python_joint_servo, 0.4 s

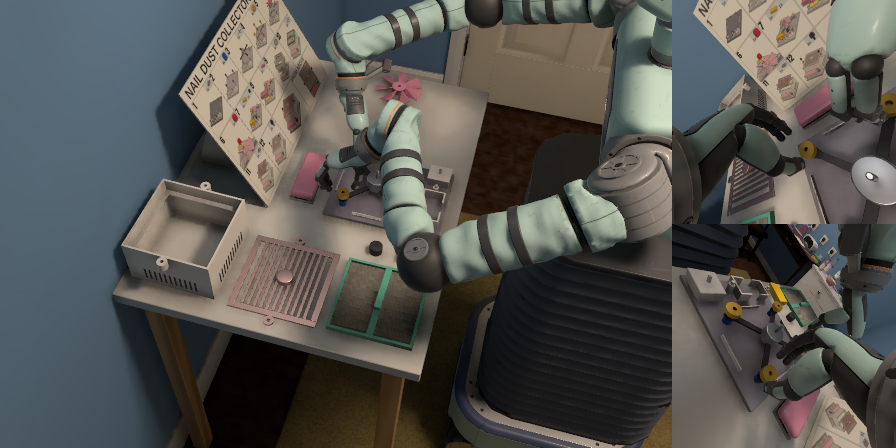R joints 69 31 -56 63 128 -89 -49, 535 -56 70, 0 0 -100, -35 94 0, 35, tips 12 16 104, 20 63 106, 6 63 105. L joints 63 31 -61 99 62 -112 120, 537 64 78, 0 1 -100, -97 -22 0, 35, tips 13 -15 105, 20 -63 106, 5 -63 105. Torso joints 222. Base. Camera 287 992 1166, 17 -60 -78, -96 -28 1
right.servo_j([1.211, 0.542, -0.981, 1.107, 2.229, -1.560, -0.853])
right.gripper.move(0.035)
right.move_thumb(0.012, 0.016, 0.104)
right.move_index(0.020, 0.063, 0.106)
right.move_middle(0.006, 0.063, 0.105)
left.servo_j([1.104, 0.548, -1.064, 1.723, 1.075, -1.950, 2.099])
left.gripper.move(0.035)
left.move_thumb(0.013, -0.015, 0.105)
left.move_index(0.020, -0.063, 0.106)
left.move_middle(0.005, -0.063, 0.105)
torso.move(0.222)
base.move(0.000, 0.000, 0.000)

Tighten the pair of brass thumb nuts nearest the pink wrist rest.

right.servo_j([1.212, 0.543, -0.982, 1.110, 2.226, -1.557, -0.850])
right.move_thumb(0.013, 0.016, 0.104)
left.servo_j([1.101, 0.512, -1.077, 1.693, 1.046, -1.948, 2.121])
left.gripper.move(0.036)
